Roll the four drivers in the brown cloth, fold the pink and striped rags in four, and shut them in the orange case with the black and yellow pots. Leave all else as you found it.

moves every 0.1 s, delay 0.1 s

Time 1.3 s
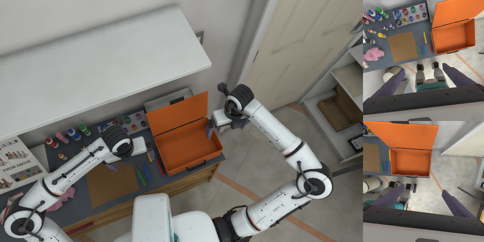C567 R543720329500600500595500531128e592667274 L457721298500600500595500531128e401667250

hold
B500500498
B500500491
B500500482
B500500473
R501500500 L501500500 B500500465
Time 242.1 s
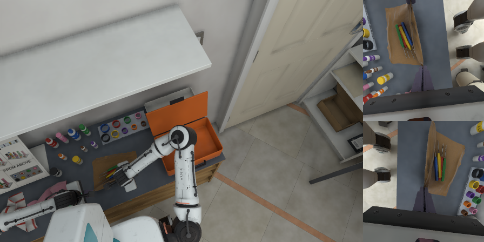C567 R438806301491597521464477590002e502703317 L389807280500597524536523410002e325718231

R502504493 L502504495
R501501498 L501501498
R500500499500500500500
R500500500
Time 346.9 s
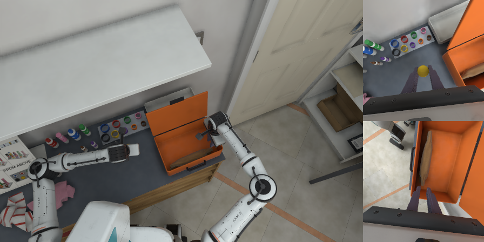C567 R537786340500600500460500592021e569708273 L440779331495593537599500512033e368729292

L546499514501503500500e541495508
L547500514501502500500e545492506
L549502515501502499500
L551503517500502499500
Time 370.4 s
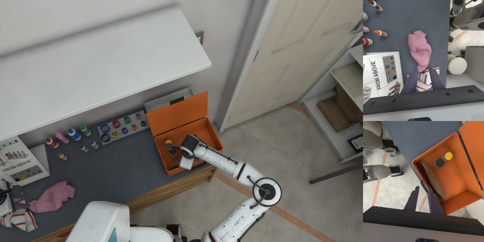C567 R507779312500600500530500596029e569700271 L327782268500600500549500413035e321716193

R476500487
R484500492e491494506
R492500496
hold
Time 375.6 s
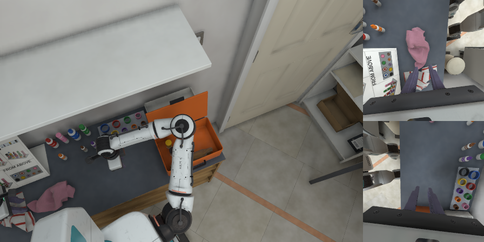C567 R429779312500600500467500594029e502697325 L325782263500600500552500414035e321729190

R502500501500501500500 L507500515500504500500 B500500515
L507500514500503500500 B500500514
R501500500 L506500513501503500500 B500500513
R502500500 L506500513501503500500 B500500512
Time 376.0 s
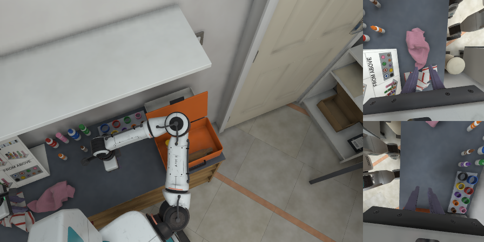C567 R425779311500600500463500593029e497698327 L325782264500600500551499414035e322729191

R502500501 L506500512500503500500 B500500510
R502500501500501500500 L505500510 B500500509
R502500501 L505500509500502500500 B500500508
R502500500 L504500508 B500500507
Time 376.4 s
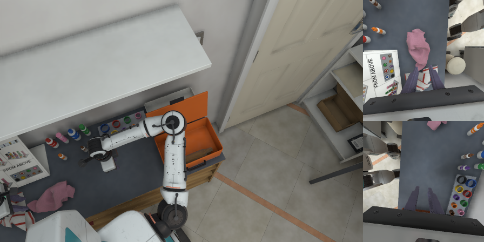C567 R423779310500600500461500592029e494698328 L326782265500600500550500414035e324729192

R502500500 L503500508500502500500 B500500506
R502500501500501500500 L503500507 B500500504
R502500501 L503500505 B500500503
R503500501 L502500504500501501500
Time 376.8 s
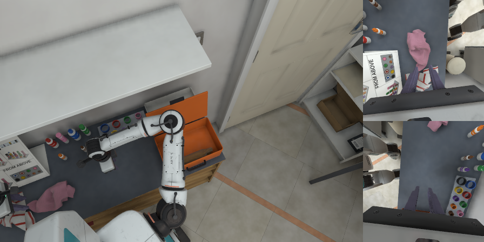C567 R422779309500600500460500592029e493698329 L326782266501600500550499413035e325729193

L501500503
R502500501500501500500 L501500503501501500500
Le500497500
hold
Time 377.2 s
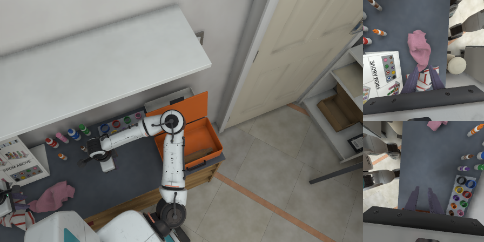C567 R422779310500600500461500592029e493698329 L327782267500600500549500413035e325729194

hold
hold
hold
hold
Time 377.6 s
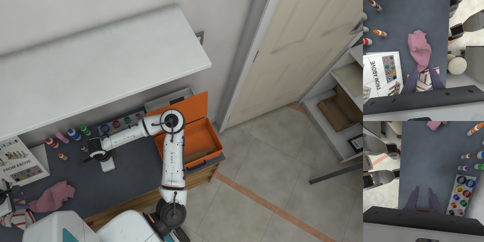C567 R422779310500600500461500592029e493697329 L327782267500600500549500413035e325729194

R487504497500500501503 L497503499500502500504
R473508495499500502505 L493506499500503500510
R460512492498500503500 L488510498500505500500
R452514491498500504508 L487511498500506500517
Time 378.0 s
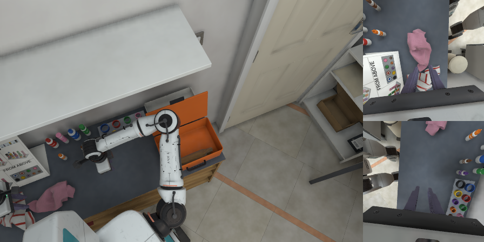C567 R415782308499600499461500592033e488698330 L325783267500600500546500411038e325729193

R449515490499501505500e459507496 L487512498500507500500
R450514490499501506500e462508494 L488512498500507500506
R453514491498500506500e465511493 L489512498500507500500
R454515491498500505500e467513492 L491512499500507500503
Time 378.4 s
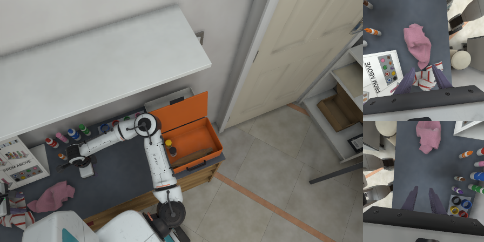C567 R393788303492600497461500592037e470702328 L319789266500600500536500407058e325731192

R456515491499500505500e469514491 L492512500500506500500
R457515492499500505500e469515489 L492512500500505501500
R460514493499500504500 L493512500500504501500
R461514493499500504500 L494512500500503500503
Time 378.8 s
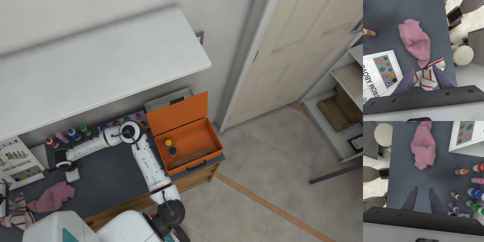C567 R375795299486599494461500592037e456708323 L315794266500600500528500404061e325732192

R463514493499500504500 L495513500500503500500
R466513493499500503497 L495512500500504500500
R473510495500500503500 L496510501
R482507497 L498506501500502500500
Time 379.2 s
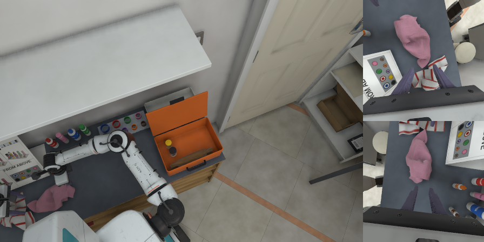C567 R359800296483598492461501592037e444716317 L313799266500600500523500403064e325735192

R491504499 L500503500
hold
R500500500
hold
hold
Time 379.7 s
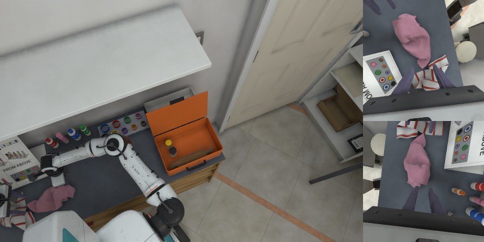C567 R356802295481598492461500592034e440718314 L313801266500600500522500402064e326735192

hold
L498507500500500500497
L496514501500500500496
L496520501
L497522501
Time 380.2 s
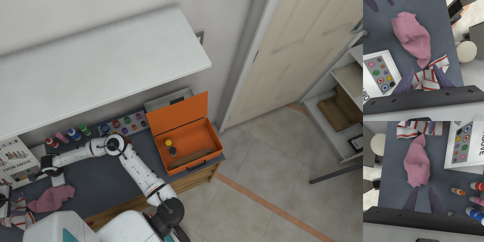C567 R356802295481598493461499592034e441718314 L312804266500600500522500402064e326736192

L498522500
L499519500501500500496
L499516500
L499513500
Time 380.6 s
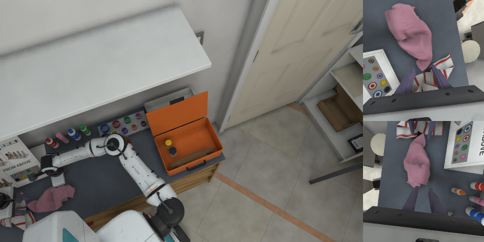C567 R356802295481598493461500592034e441718314 L311813266500600500522500402056e327740193

L500509501
L500505500
L500502499
L500501500500500500497
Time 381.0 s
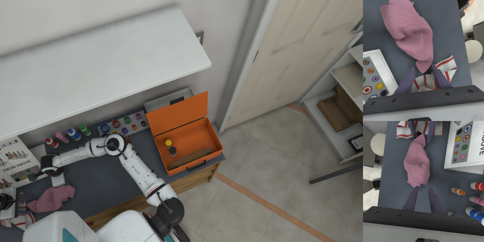C567 R356802295481598493461500592034e441718314 L311817266500600500522500402056e327742193

L500500500
hold
hold
hold
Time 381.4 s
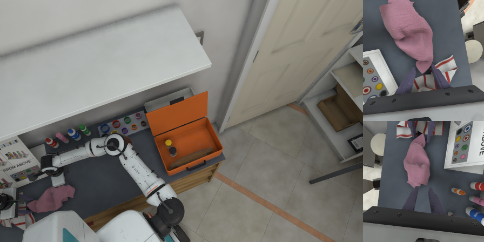C567 R356802295481598493461500592034e441718314 L311817266500600500522500402053e327742193

hold
L500500500500500500494
L500500501
L500500501500500500494
hold
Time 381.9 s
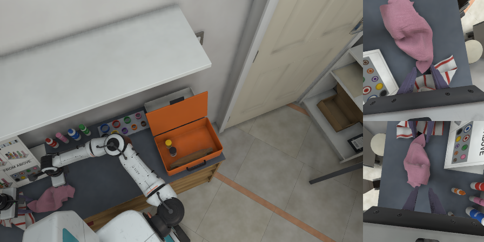C567 R356802295481598493461500592034e441718314 L311817266500600500522500402047e327742193

L500500500500500500495
hold
L500500500500500500494
L500500501
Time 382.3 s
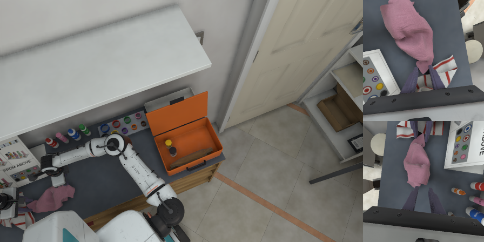C567 R356802295481598493461500592034e441718314 L311817266500600500522500402036e327742193

L499500501500500500494
L499500501
L500500501500500500494
hold
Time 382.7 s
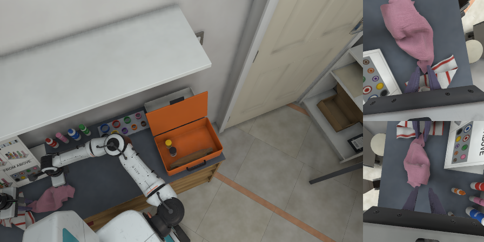C567 R356802295481598493461500592034e441718314 L311817267500600500522500402024e327742194

L500500500500500500494
L500500500
L500500500500500500496
hold
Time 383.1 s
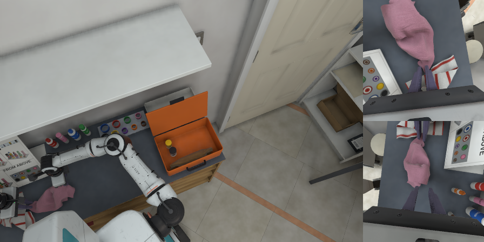C567 R356802295481598493461500592034e441718314 L311817267500600500522500402012e328742194

L500500500500500500497
hold
hold
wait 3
R506497501499500501500e506494505 L500494500
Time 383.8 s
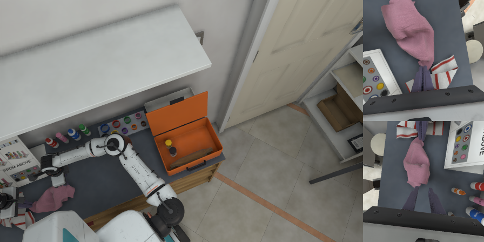C567 R356802295481598493461500592034e441718314 L311817267500600500522500402002e328742194

R512494503499500502503 L501487500500499500500
R519491505498501504500 L503478500500498500500
R525490506498500504504 L504473500500498500500
R527489506498500505500 L506470500499498500500e497486499
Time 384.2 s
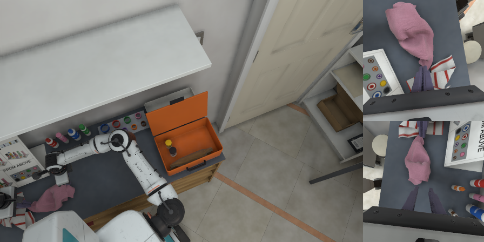C567 R361800297478597491462500592037e447715319 L311812267500600500523500403002e327740193

R528490505498500504500 L508469500499498500500e497485500
R530492505498500504500 L509468500500498500500e497486499
R532494505498500504503 L510467500500498500500
R534496504497500506500 L512465500500498500500
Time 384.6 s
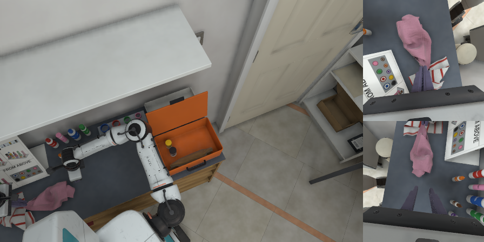C567 R373795299471595488462500592038e462712327 L314798267500600500526500403002e325734192

R535497503496500507500e551501512 L515464501499498500500
R538497502496500508500e554501508 L518461501499497499500
R541497501496500509500 L523458501500497499500
R543497500496499509500 L526457502500497500500e500476505
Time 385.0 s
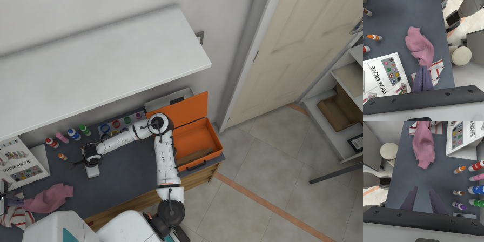C567 R388793301461591484462500593041e484712332 L321782267500600500529500404002e325728194

R542497499496499509504 L529458503e502465507
R539498498496500509500 L531460503499497500500e503463506
R536499497496500509505 L531463502500497499500e505464507
R531498497497500508500 L531467502500498499500e506467505
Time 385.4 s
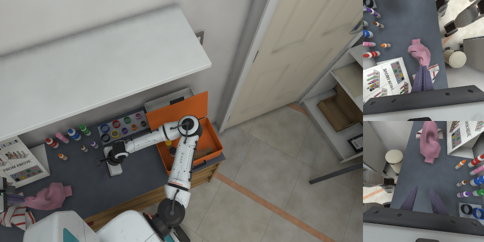C567 R407792301448583479462500592041e512717330 L333764269499600500533500406002e326715196

R527499497497500507500 L531471503500498499500e508472508
R523499498497500506500 L532473504e510471510
R522500498497500506500 L533475504500499500500e511474511
R520500497497500506500 L534476505500499500500e511480513
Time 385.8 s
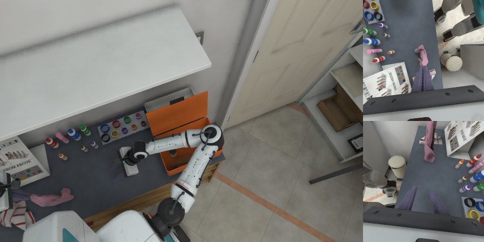C567 R419791300439575475462500592046e532721322 L347751270500600500536500407002e329702199

R519501497497500506503 L536478505e513480514
R516501497498499506500 L537480506500499499500e514480515
R514501496498499505500 L537482505500498499500e514484516
R509501496498500504500 L530487504e512489513
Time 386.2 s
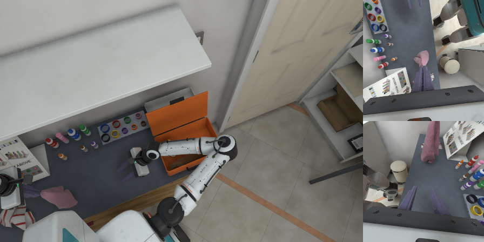C567 R427791299432568472462500592049e544723313 L362741273500600500537500407002e334693205

R505500498499500503500 L520492503
R502500499499500502500 L510496502
L503499501
hold
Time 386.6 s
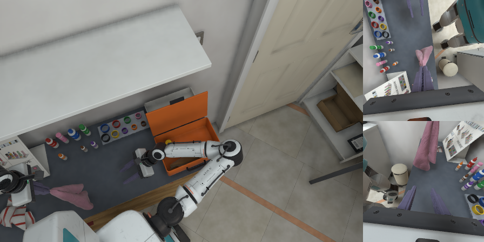C567 R430792298429564471462500592049e548724309 L372737274500600500538500408002e338689210

hold
hold
hold
hold
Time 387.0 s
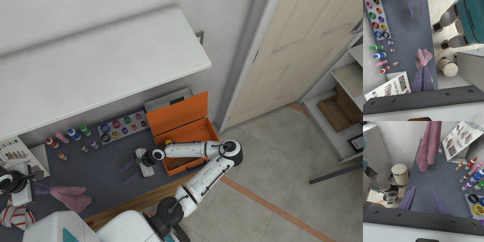C567 R430792298429564471462500592049e548724309 L372737274500600500538500408002e338689210

hold
hold
hold
hold
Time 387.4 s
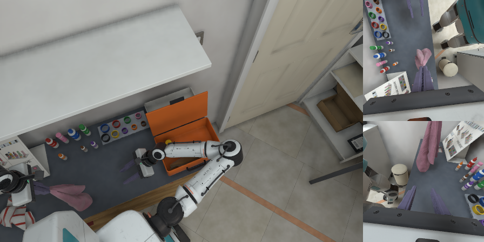C567 R430792298429564471462500592049e548724309 L372737274500600500538500408002e338689210

hold
hold
hold
hold
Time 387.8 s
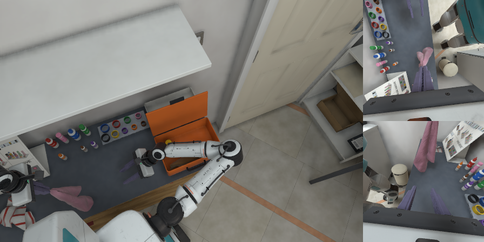C567 R430792298429564471462500592049e548724309 L372737274500600500538500408002e338689210

hold
hold
hold
hold
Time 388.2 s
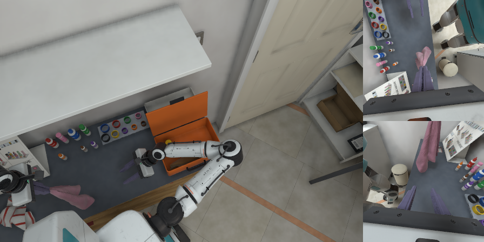C567 R430792298429564471462500592049e548724309 L372737274500600500538500408002e338689210

hold
hold
hold
hold
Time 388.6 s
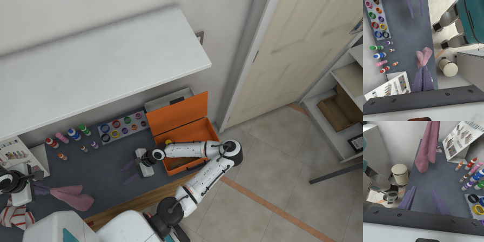C567 R430792298429564471462500592049e548724309 L372737274500600500538500408002e338689210

hold
hold
hold
hold
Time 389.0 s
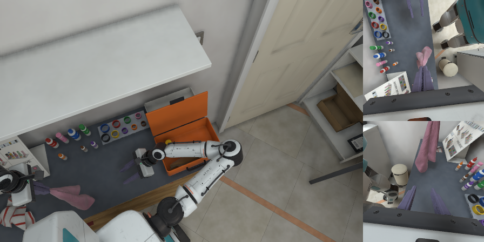C567 R430792298429564471462500592049e548724309 L372737274500600500538500408002e338689210

hold
hold
hold
hold
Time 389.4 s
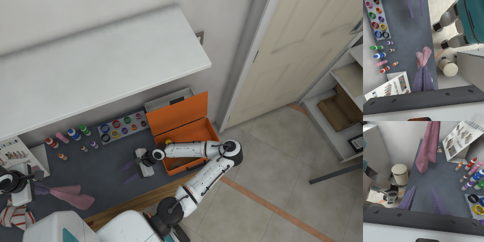C567 R430792298429564471462500592049e548724309 L372737274500600500538500408002e338689210

hold
hold
hold
hold
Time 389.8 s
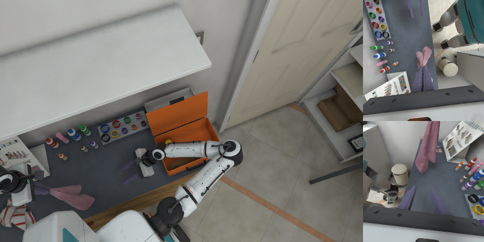C567 R430792298429564471462500592049e548724309 L372737274500600500538500408002e338689210

hold
hold
hold
hold
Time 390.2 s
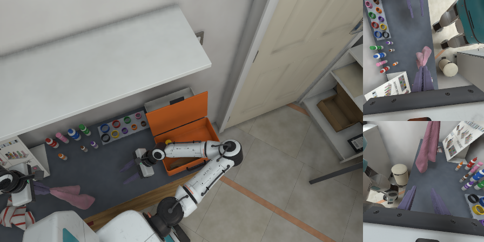C567 R430792298429564471462500592049e548724309 L372737274500600500538500408002e338689210

hold
hold
hold
hold
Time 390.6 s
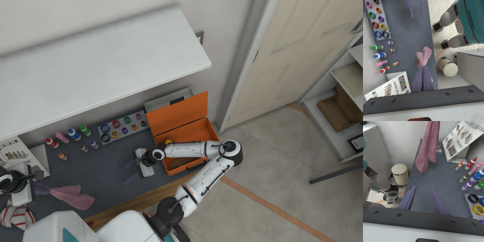C567 R430792298429564471462500592049e548724309 L372737274500600500538500408002e338689210

hold
hold
hold
hold
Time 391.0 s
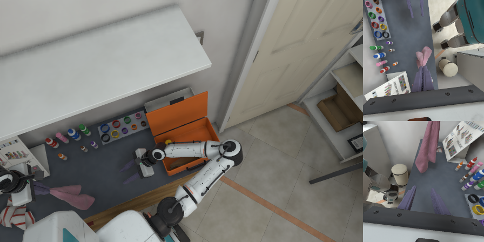C567 R430792298429564471462500592049e548724309 L372737274500600500538500408002e338689210

hold
hold
hold
hold
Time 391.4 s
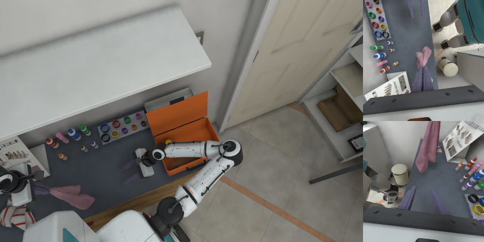C567 R430792298429564471462500592049e548724309 L372737274500600500538500408002e338689210

hold
hold
hold
hold
R498500499 L500500501500504500500
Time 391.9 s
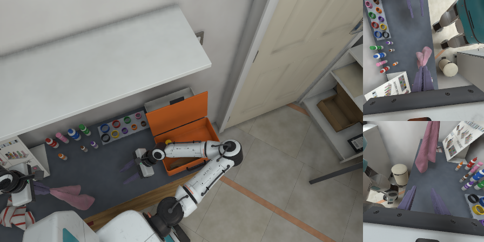C567 R430792298429564471462500592049e548724309 L372737274500600500538500408002e338689210

R495500497 L500500501500508500500
R492500495499500501500 L499499501500513501500e502496500
R490499494499500502500 L499499502500516501500e503492498
R490499494499500502500 L500499502500517500500
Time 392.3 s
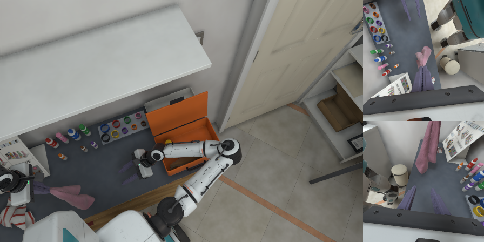C567 R428792297429563470462500592049e547724311 L372737275500600500527500404002e338689210

R489499494500500502497 L500500502500518500500
R489500494500500502500 L499500502500518500500
R490500493499500502500 L499499502500518500500e500501501
R490499493499500502500 L500499502500518500500
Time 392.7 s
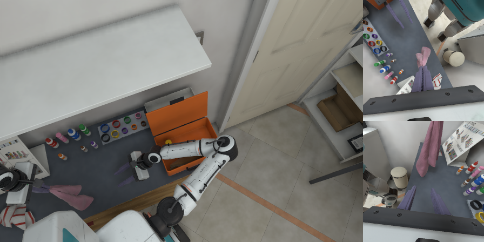C567 R423791294427561470462500592049e543724314 L371736275500600500501500400002e339689211

R489499494499500502500 L500499502500518500500e501498500
R489500494499500502500 L499499502500518500500
R489500494500500502500 L499499501500517500500
R490499494500500502500 L500499501500517500500e500501501
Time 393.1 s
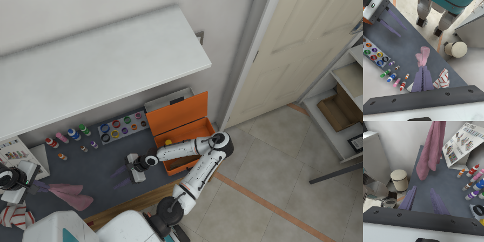C567 R419791291425558469462500592046e539724317 L371736276500600500474500403002e339689211

R490499494499500502497 L500499502500518500500e502497500
R489500494499500502500 L500499502500518500500
R489500494499500502496 L499499502500518500500
R489499494499500502500 L499500502500517500500e501496499
